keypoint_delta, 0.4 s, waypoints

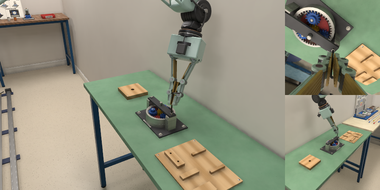R 121 438 779, -23 89 -39, 85 0 -52, 4. Base. Camera 575, 0 47 88, 100 0 0

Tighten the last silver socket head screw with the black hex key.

R500487500505501498497501503 B500500500
